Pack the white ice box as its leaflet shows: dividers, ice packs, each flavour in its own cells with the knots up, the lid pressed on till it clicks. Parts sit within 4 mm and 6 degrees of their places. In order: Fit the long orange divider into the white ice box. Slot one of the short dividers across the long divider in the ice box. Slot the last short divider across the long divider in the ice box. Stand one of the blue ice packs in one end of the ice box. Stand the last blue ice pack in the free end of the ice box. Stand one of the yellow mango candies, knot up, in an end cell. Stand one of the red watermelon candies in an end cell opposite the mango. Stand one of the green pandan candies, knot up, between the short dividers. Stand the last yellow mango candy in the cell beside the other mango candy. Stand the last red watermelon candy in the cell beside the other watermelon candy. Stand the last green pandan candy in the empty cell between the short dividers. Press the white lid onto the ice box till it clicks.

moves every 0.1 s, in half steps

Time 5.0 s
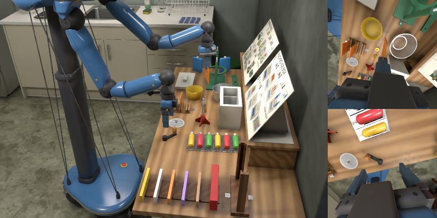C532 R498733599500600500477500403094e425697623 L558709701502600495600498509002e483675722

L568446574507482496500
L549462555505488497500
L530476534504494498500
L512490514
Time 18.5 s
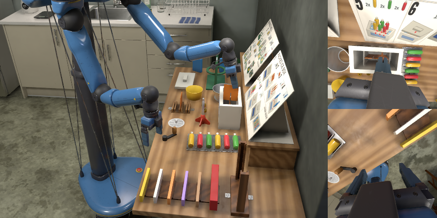C532 R480733563500600500445500417094e419697610 L587714643525597494477500403002e507678687

L500530504500476500500
L501530502499490498500
L499534503
L498540501500500500500
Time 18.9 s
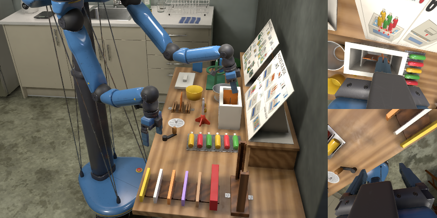C532 R480733563500600500445500417094e419697610 L587722643526597496485500401002e505679687

L500552500
L500564500
L500566500
L500560500
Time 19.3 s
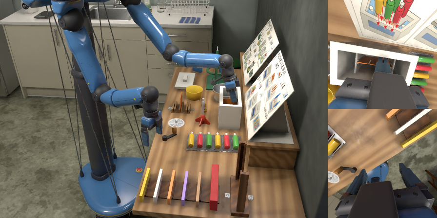C532 R480733563500600500445500417094e419697610 L587735643525597496485500401002e504680688

L498544501
L498528501
L498512501
hold
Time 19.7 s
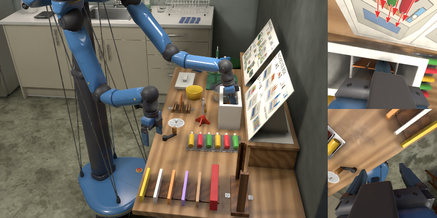C532 R480733563500600500445500417094e419697610 L587741643526597496485500401002e504680688

hold
hold
L500500500500500500510
hold
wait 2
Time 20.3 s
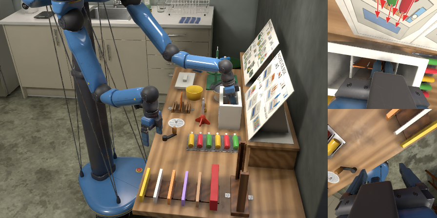C532 R480733563500600500445500417094e419697610 L587741643526597496485500401012e504680688

L500490500
L500476500
L500456500
L498434501
